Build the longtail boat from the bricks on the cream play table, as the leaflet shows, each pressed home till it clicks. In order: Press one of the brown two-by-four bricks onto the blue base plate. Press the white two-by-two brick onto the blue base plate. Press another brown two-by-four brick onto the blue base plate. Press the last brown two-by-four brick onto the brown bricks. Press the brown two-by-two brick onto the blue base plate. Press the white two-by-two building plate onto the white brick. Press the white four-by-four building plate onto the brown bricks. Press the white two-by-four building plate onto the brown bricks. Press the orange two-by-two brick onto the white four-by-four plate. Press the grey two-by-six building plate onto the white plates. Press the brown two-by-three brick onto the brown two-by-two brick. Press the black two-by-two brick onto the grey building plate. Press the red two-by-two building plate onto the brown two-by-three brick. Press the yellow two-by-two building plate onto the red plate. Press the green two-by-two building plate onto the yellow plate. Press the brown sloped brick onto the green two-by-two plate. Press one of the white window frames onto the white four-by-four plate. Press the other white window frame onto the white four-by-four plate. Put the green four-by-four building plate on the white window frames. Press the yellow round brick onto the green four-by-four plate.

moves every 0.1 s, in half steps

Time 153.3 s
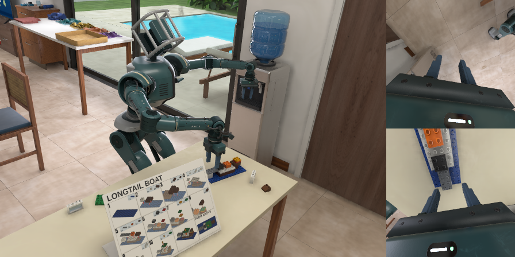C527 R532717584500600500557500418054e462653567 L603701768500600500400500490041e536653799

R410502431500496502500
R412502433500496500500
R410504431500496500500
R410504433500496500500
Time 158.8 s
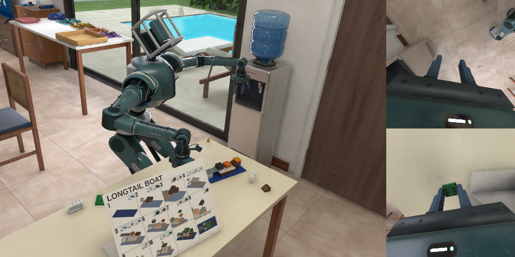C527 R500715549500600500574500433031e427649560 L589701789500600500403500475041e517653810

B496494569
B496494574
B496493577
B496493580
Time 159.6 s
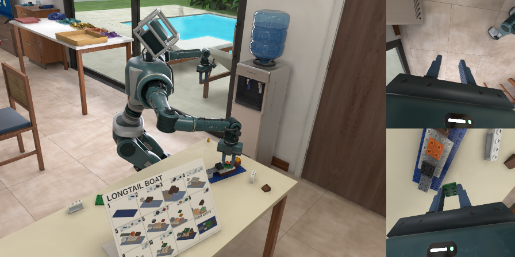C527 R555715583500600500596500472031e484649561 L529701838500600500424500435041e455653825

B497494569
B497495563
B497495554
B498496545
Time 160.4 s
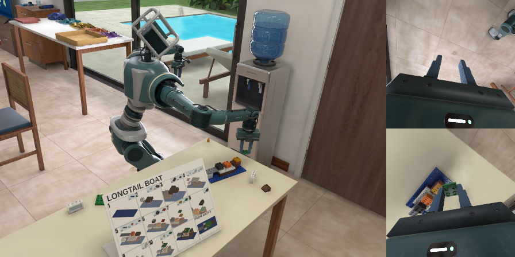C527 R578715614500600500600500499031e516649574 L485701852500600500444500417041e417653820

hold
hold
hold
hold
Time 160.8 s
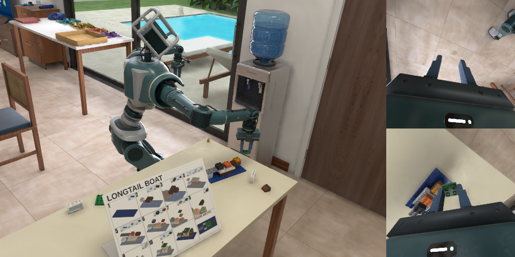C527 R578715614500600500600500499031e516649574 L485701852500600500444500417041e417653820

R496500498500512500500
R492502496500526500500
R486502494500540500500
R482502495500552500500
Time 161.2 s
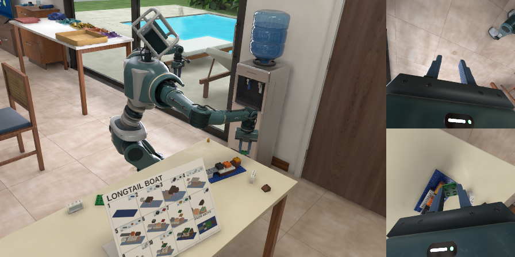C527 R576715613500600500597500477031e515648573 L485701852500600500444500417041e417653820

R480502493500558500500
R478502493500558502500
R480502493500558502500
R480502495500558500500
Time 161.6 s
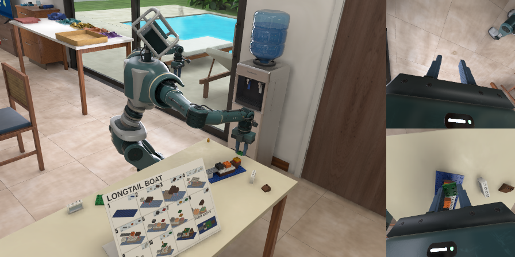C527 R572716612500600500578500438031e511647571 L485701852500600500444500417041e417653820

R480504493500556500500
R482504495500550500500
R488512496500534500500
R494520498500518500500
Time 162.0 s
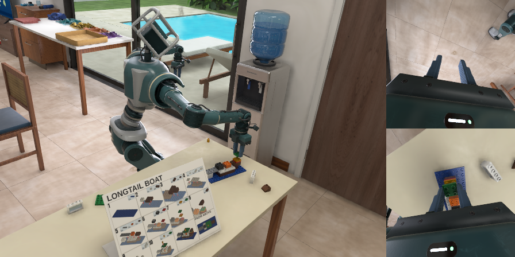C527 R568718611500600500556500417031e508646569 L485701852500600500444500417041e417653820

R498518498500508500500
hold
R500500500
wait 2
R500508500500502500500
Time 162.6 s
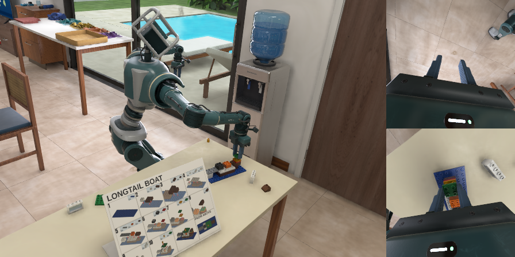C527 R568719611500600500554500416031e508646569 L485701852500600500444500417041e417653820

R500516498
R500514498
hold
hold
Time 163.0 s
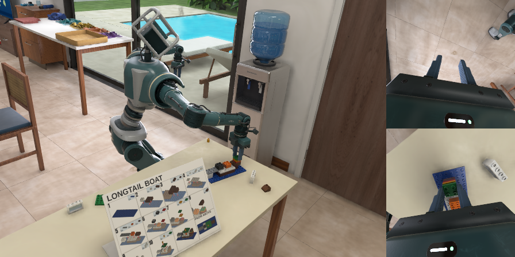C527 R568722611500600500553500415031e509646570 L485701852500600500444500417041e417653820

hold
R500500500500500502500
hold
hold
hold
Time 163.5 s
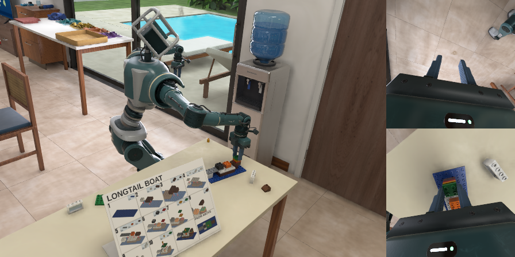C527 R568722611499600500553500415031e509647570 L485701852500600500444500417041e417653820

R500506500
R500510500
R500514500
R500518500
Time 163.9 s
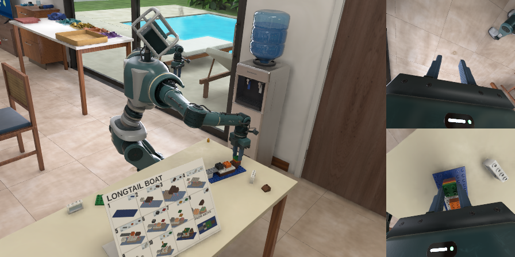C527 R568723611500600500553500415031e509647570 L485701852500600500444500417041e417653820

hold
R498514500
R498514500500500500500
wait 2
R500506500
R500500500500500500510
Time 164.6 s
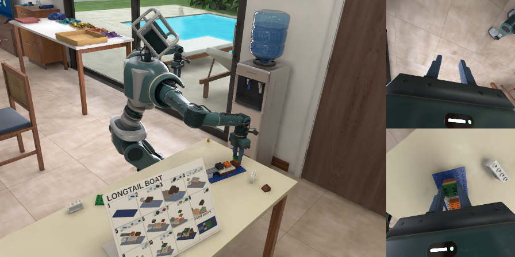C527 R568723611500600500553500415031e509647570 L485701852500600500444500417041e417653820

hold
hold
hold
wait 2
R502476498
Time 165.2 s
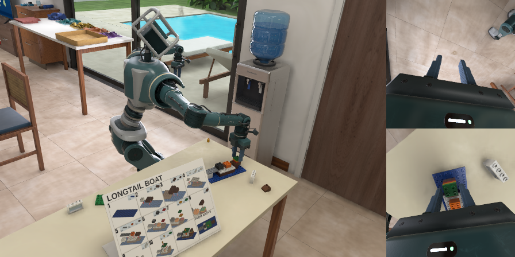C527 R568723611500600500553500415041e509647570 L485701852500600500444500417041e417653820

R506458492500500500513
R519460471500502500500
R536476449500504500500
R552490428500506500500
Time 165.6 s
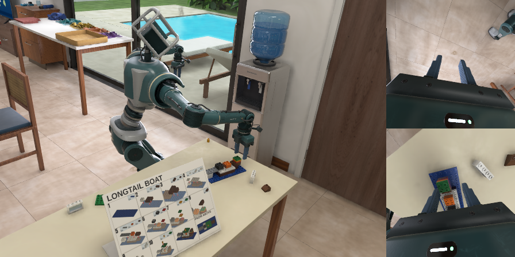C527 R572715605500600500552500414054e508646569 L485701852500600500444500417041e417653820

R561500416500506500500
R563504412500508500500
R565506408500508500500
R565506410500506498500
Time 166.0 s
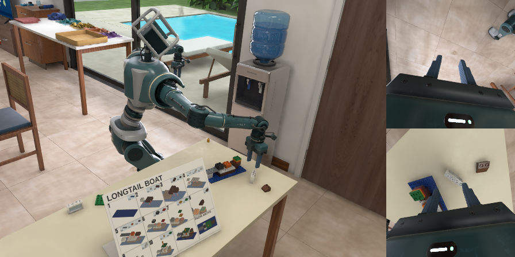C527 R586716586499600500547501412054e514648572 L485701852500600500444500417041e417653820

R563508412498506498500
R555524420498506498500
R546542436498506498500e557518540
R529554461
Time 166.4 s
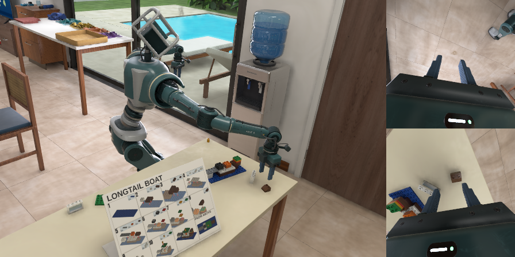C527 R597721570499600501543501410054e524652580 L485701852500600500444500417041e417653820

R513552484
R502536494
R502512498
hold
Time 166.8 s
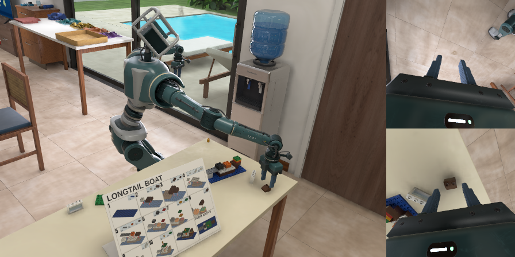C527 R599728567500600500543500410054e528655583 L485701852500600500444500417041e417653820

hold
hold
R500516500500502500500
R500532498
R500538498500502500500
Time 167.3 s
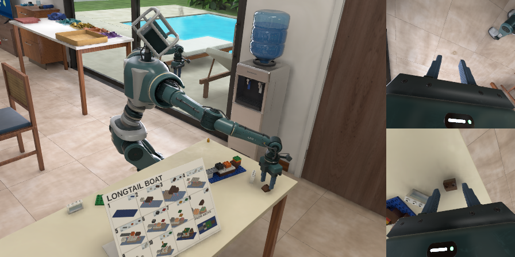C527 R599731567500600500542500409054e528656583 L485701852500600500444500417041e417653820

R500534500
R500522500
R500508500
hold
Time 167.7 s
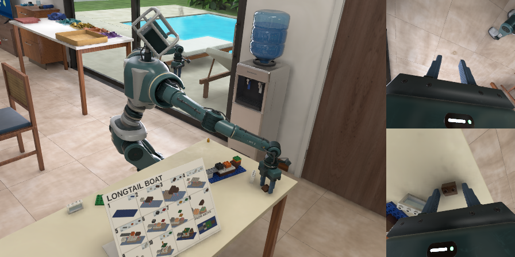C527 R599736567500600500541500409054e530658585 L485701852500600500444500417041e417653820

R500500500500500500460
R500500500500500500460
R500500500500500500461
hold
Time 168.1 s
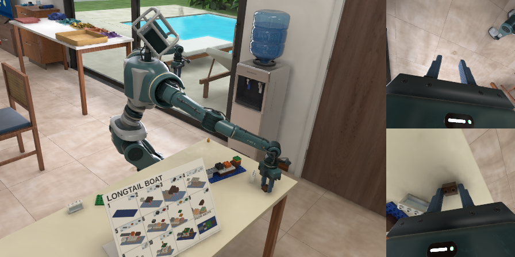C527 R599736567500600500541500409033e530658585 L485701852500600500444500417041e417653820

hold
hold
hold
hold
R500476500
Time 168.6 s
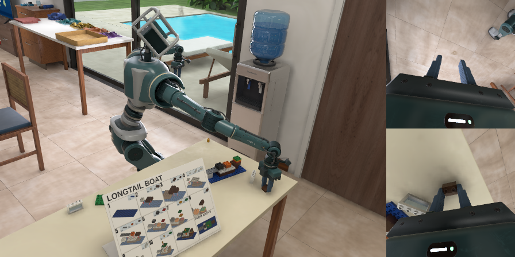C527 R599736567500600500541500409030e530658585 L485701852500600500444500417041e417653820

R500450500
R500424502
R498414506
R487426518500498502500
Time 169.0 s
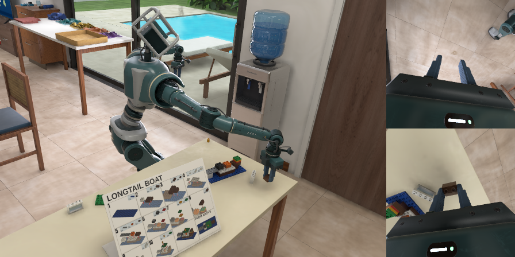C527 R599719568501600500541499409030e526653581 L485701852500600500444500417041e417653820

R473452535
R458476559502496500500
R444490578502492500500
R435496588500492502500
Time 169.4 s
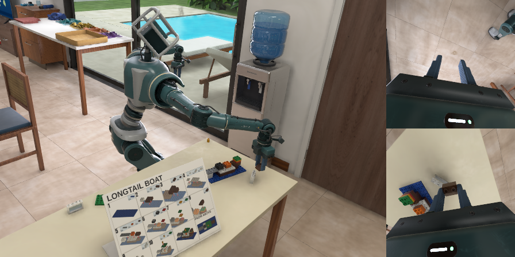C527 R589714581501600499545499411030e516648574 L485701852500600500444500417041e417653820

R435498590500492502500
R437498590502492502500e467494483
R437498590502492502500e476498487
R441498584502492502500e482498489
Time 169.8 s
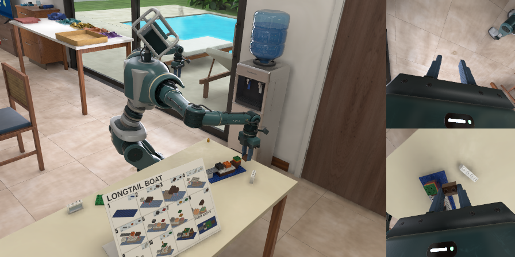C527 R575714600501600499550499414030e509646570 L485701852500600500444500417041e417654820

R444500576502494502500e490498494
R460510555502496502500e498500498
R477520533e504502500
R492516514e502500502
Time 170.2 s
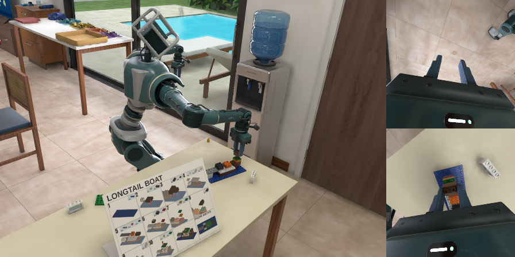C527 R568716611500600500552500415030e507646569 L485701852500600500444500417041e417653820

R498508504e502500500
Re500500500
hold
hold
R500510500
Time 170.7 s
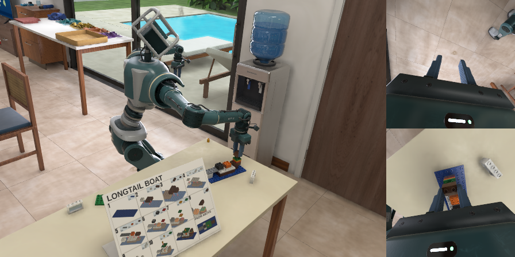C527 R568716611500600500552500415030e507646569 L485701852500600500444500417041e417653820

R500520500498498500500
R500518500
R500506500500500500500
hold
hold
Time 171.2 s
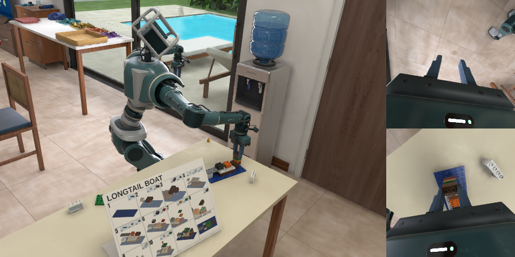C527 R568719611500600500553500415030e508646569 L485701852500600500444500417041e417653820

hold
R500508498
R500514498
R500518498
R500524498
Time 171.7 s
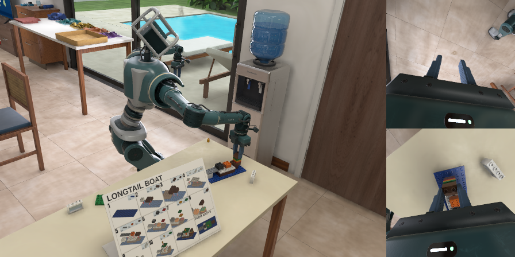C527 R568719611500600500553500415030e508646569 L485701852500600500444500417041e417653820

hold
hold
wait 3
R500512498
R498502498
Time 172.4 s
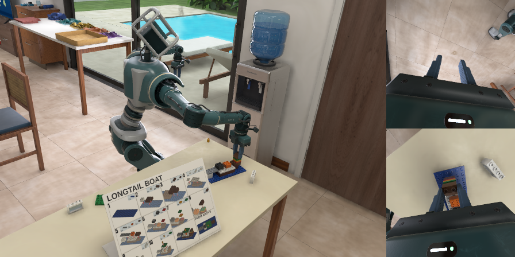C527 R568719611500600500553500415030e508646569 L485701852500600500444500417041e417653820

R498500498
R500500500
hold
R502500500
